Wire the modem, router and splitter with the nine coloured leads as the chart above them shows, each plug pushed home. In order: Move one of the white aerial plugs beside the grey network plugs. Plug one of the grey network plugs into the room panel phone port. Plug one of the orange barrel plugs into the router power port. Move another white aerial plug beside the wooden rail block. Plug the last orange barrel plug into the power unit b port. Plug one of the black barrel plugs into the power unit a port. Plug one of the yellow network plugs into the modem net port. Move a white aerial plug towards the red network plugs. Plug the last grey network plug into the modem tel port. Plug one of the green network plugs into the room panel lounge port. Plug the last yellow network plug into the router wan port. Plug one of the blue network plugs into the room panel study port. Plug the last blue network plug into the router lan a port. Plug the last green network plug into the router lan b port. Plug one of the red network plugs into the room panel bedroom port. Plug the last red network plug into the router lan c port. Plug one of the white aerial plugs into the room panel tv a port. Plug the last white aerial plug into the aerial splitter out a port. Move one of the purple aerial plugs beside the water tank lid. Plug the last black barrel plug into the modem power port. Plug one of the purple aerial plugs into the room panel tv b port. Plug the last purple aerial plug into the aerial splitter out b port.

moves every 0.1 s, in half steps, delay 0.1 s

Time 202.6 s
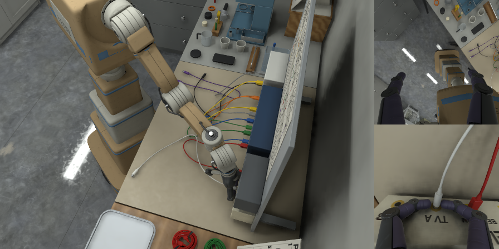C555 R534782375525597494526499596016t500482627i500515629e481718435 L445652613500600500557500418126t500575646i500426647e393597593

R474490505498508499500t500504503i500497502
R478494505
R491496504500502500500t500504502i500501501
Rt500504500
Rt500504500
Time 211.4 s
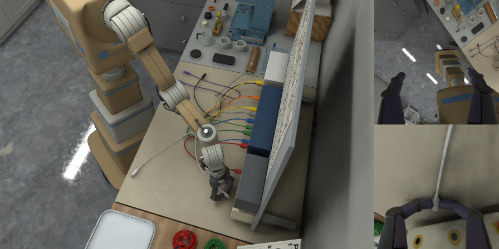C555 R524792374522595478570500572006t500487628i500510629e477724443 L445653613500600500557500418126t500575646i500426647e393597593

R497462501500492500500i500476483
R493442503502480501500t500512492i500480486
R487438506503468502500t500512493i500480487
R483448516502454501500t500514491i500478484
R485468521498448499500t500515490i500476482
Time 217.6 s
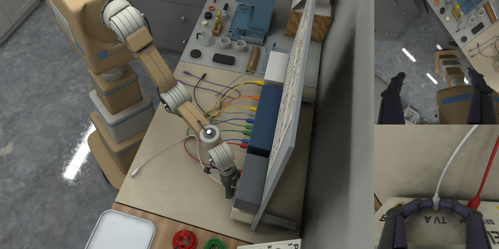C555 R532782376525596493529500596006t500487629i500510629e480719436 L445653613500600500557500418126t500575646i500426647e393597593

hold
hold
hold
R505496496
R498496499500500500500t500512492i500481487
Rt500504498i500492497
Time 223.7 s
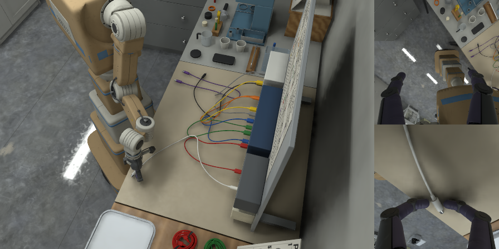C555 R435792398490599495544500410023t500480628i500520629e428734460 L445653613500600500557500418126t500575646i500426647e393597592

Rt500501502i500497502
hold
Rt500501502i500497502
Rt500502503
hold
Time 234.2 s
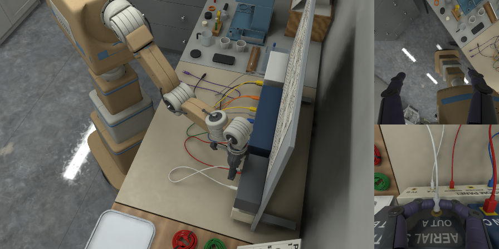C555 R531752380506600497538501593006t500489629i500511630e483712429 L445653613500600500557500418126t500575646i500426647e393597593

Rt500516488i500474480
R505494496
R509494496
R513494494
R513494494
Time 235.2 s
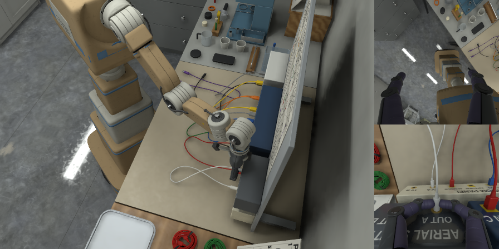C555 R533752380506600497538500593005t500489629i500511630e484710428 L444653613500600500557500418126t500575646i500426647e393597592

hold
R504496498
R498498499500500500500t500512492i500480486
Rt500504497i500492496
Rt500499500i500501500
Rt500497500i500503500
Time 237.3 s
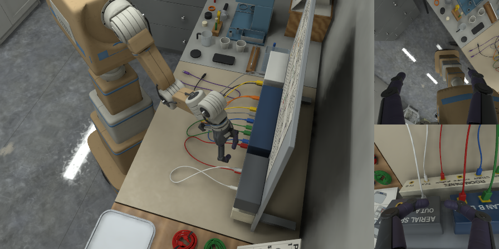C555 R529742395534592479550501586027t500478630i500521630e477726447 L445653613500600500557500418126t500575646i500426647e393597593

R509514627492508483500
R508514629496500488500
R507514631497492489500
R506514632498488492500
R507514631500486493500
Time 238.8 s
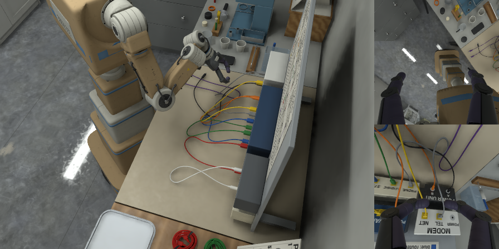C555 R535753496564577496506501600027t500478630i500521630e464731448 L445653613500600500557500418126t500575646i500426647e393597592

R481518601501440498500
R469520593502436501500
R461522584501436503500
R452524574500434504500e530484490
R449526565499432506500
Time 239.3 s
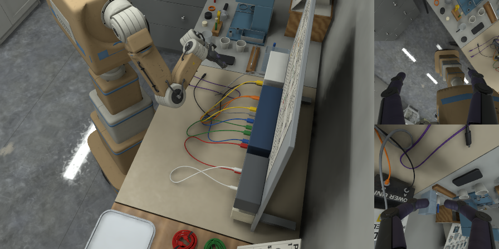C555 R528758522558576530453501588027t500478630i500521630e473727446 L445652613500600500557500418126t500575646i500426647e393597592

R443528554498432508500
R438528549495430509500
R437528534493430507500
R436532524491428506500
R439532512490428505500
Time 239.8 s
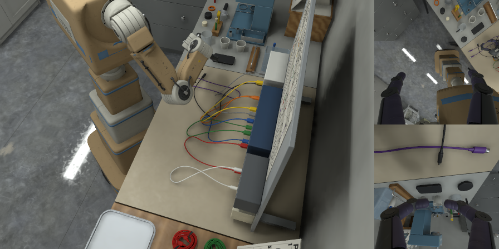C555 R512765536527580553410500544027t500478630i500521630e480724446 L445652613500600500557500418126t500575646i500426647e393597592

R438532502488428504500
R438534490486428503500e542472507
R440536480487428502500e550462502
R443534467487430499500e549462504
R443532463487430499500e548462513
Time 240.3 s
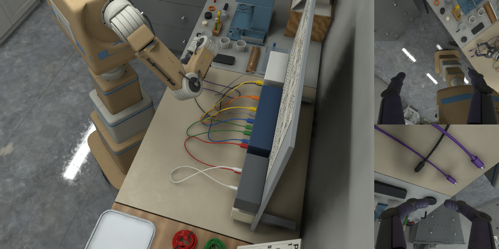C555 R496774535491586550402501481027t500478630i500521630e489718448 L445653613500600500557500418126t500575646i500426647e393597593

R444530461486430496500e548460522
R448524462485430493500e544460532
R450512463485430491500e545460541
R456504464486432489500e543460549
R468504471488442488500e535464547
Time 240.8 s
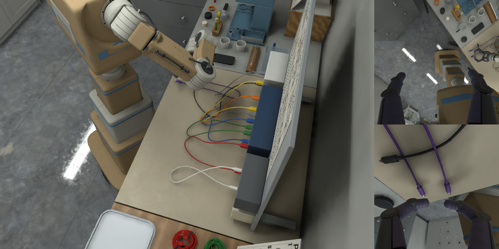C555 R481781524472592526433501426027t500478630i500521630e501708453 L445653613500600500557500418126t500575646i500426647e393597592

R479508480492456490500e524472541
R487508490494474494500e513486529
R495506497498488499500e504496516
R498502499500496500500
hold
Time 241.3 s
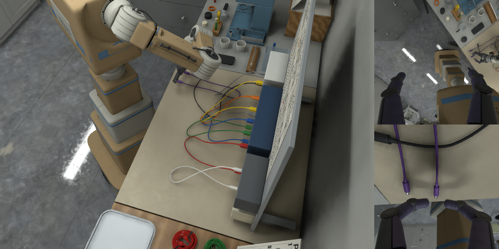C555 R478783520471595513457500410027t500478630i500521630e506702461 L445652613500600500557500418126t500575646i500426647e393597592

hold
R497514501
R498532503
R498536503
R497530501t500506500i500495500
R497522501
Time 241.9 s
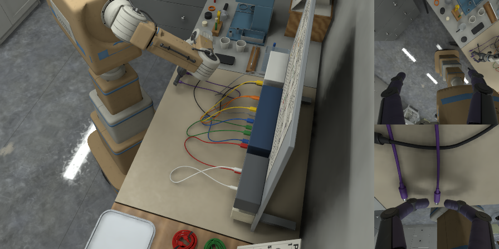C555 R478789521471595513457500410027t500478630i500521630e504704462 L445652613500600500557500418126t500575646i500426647e393597592

R497514501t500505500
R498506499t500503500i500495500
hold
Ri500496501
R497502498t500502501i500496501
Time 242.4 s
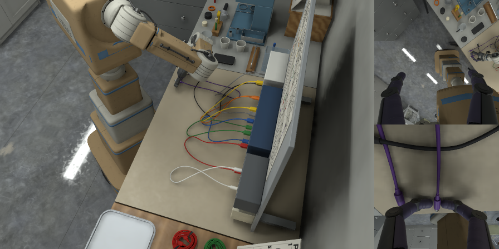C555 R478792521472595514457500410012t500485629i500514630e503706462 L445652613500600500557500418126t500575646i500426647e393597592

Rt500503501i500499501
Rt500501499i500496498
Rt500507495i500486492
Rt500513491i500478484
Rt500514491i500477484
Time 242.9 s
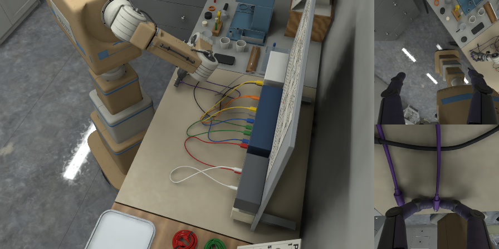C555 R478792521472595514457500410008t500487628i500511629e503706462 L445653613500600500557500418126t500575646i500426647e393597592

R498496499t500515491i500477484
R498482499
R499462502500502500500t500514492i500478486
R511448509500520500500t500510495i500483490
R523444516498540499500t500507497i500488494
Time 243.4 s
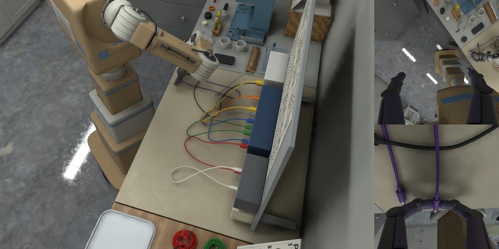C555 R478789521472595514456500410006t500488628i500511629e504705462 L445652613500600500557500418126t500575646i500426647e393597592

R531456521498556499500t500508496i500487493
R537474527498564499500t500510494i500484490
R543486529500566500500t500512493i500482488
R548490529501566498500t500513492i500479486
R553492528501564498500i500480486
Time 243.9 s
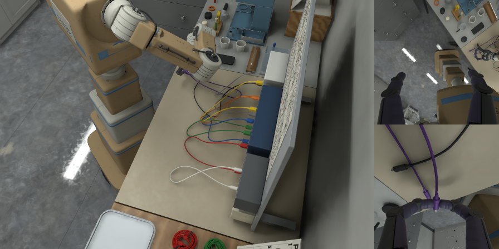C555 R488780527482595524419500442006t500488629i500511629e506702459 L445652613500600500557500418126t500575646i500426647e393597592

R559492529500564500500t500510494i500484490
R562494529500560500500t500509495i500485491
R564498525501560498500t500507496i500488493
R566502519501560498500t500509495i500485491
R567506513501560498500t500511494i500483489
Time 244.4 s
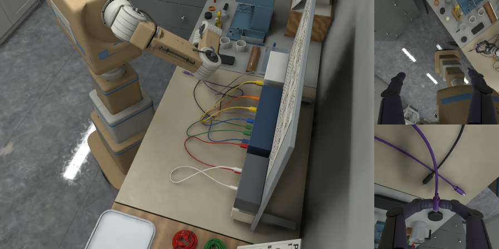C555 R505779535498595530400500496006t500487629i500511630e506702461 L445652613500600500557500418126t500575646i500426647e393597592

R566510503501560498500t500512492i500480487
R564516495501562498500t500514491i500478485
R562526491499560497500t500515489i500476482
R556534489499552497500
R538538491498536499500t500517489i500475481
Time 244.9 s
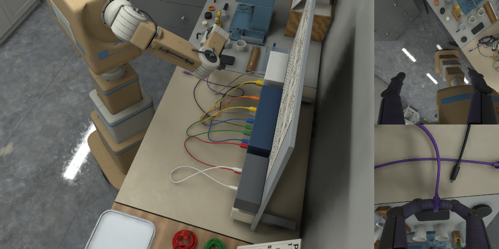C555 R523784536515595527414500550006t500488629i500510629e504705464 L445652613500600500557500418126t500575646i500426647e393597592

R519534495498516499500i500475482
R504520498499504497500
Rt500513492i500480487
R496498500501500498500t500504497i500492496
R497496501t500499500i500501500
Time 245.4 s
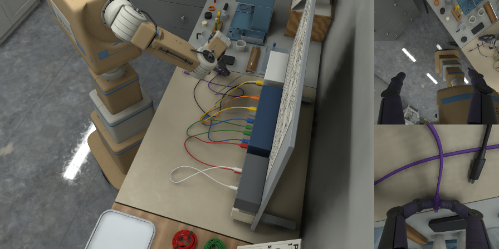C555 R529791534520595523423501564006t500488629i500511630e503707467 L445652613500600500557500418126t500575646i500426647e393597592

Rt500497500i500503500
Rt500495500i500504500
Rt500490501i500510500
Rt500493500i500508500
Rt500496500
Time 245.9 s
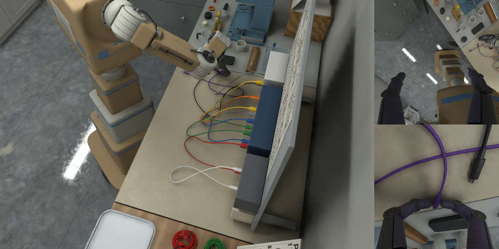C555 R529791534520595523423500564018t500481630i500516630e502707467 L445652613500600500557500418126t500575646i500426647e393597592

Ri500502500
hold
hold
R497486501
R498472499
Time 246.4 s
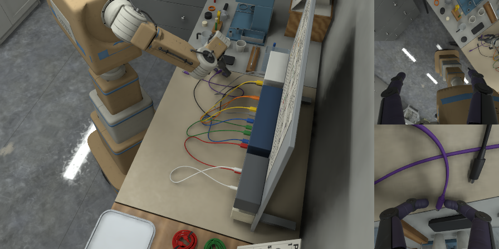C555 R529791534520595523423500564027t500477630i500521630e503707467 L445652613500600500557500418126t500575646i500426647e393597592

R498460499
R498458499
R497470501
hold
hold
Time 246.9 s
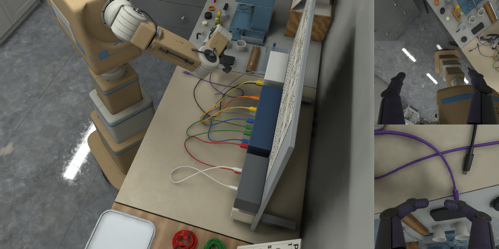C555 R529783534520595523423501564027t500477630i500521630e504705465 L445652613500600500557500418126t500575646i500426647e393597592

hold
hold
R489488503503506499500
R476478504508510495500
R448476508511514490500
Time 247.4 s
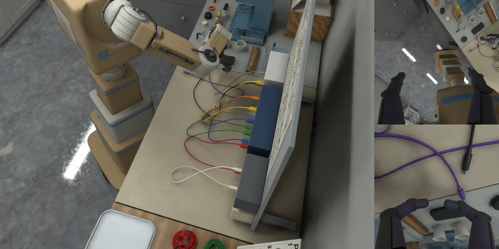C555 R529782534521595524424500565027t500477630i500521630e504705465 L445652613500600500557500418126t500575646i500426647e393597592

R427484512512516488500
R432502512512514488500
R453516509509512489500
R475516503506508494500
R490508501
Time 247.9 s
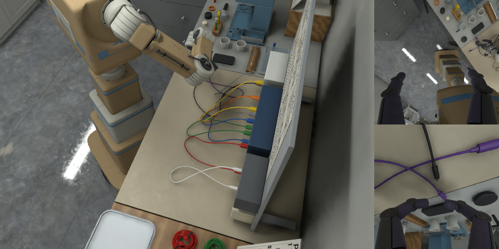C555 R515781537533590529433500574027t500477630i500521630e499711461 L445652613500600500557500418126t500575646i500426647e393597592

hold
R498498499
hold
hold
R489504487497500501500
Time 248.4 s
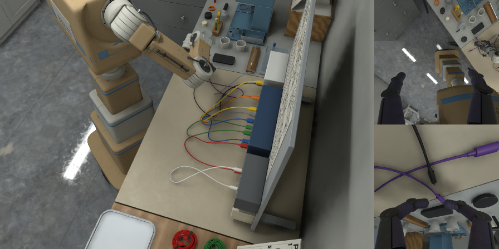C555 R514783537533589530434500575027t500477630i500521630e498712460 L445652613500600500557500418126t500575646i500426647e393597592

R481512474495498504500
R475518468493498507500
R477522469493498507500
R483524478495500504500
R491524488496500502500
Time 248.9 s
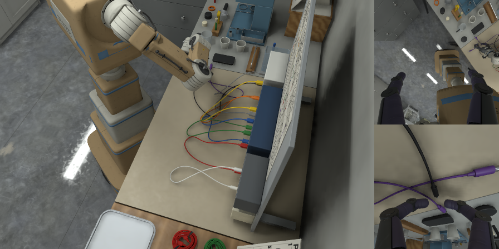C555 R510787531529592526433500575027t500477630i500521630e497713457 L445652613500600500557500418126t500575646i500426647e393597592

R496514495
hold
R497498501
hold
hold
hold
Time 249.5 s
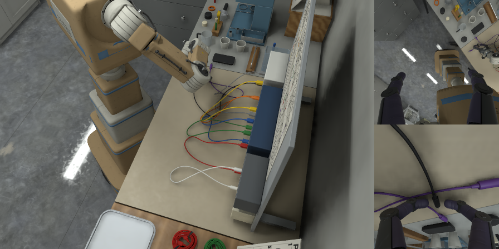C555 R509791529528593525433500575027t500477630i500521630e496713456 L445652613500600500557500418126t500575646i500426647e393597592

R499510502
R499520502t500506500i500495500
R500514500i500496501
R497512498t500504502
Ri500497502
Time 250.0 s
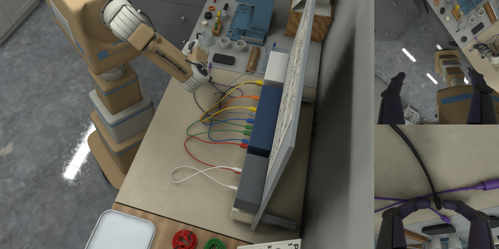C555 R509792530529592525434501575019t500481628i500518628e496714456 L444652613500600500557500418126t500575646i500426647e393597593

hold
R497512498502500501500t500502502i500497502
Rt500497502i500497502
hold
Ri500497502
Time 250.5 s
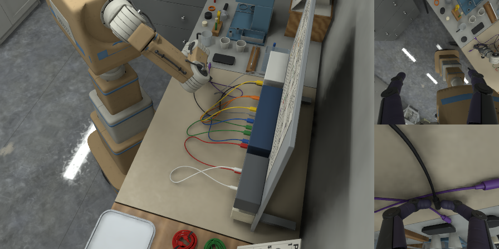C555 R509792530529592526434500575015t500482628i500514628e496714456 L444653613500600500557500418126t500575646i500426647e393597593

Rt500502501i500498500
Rt500509498i500489495
Rt500515494i500480488
Rt500516493i500479487
Rt500515494
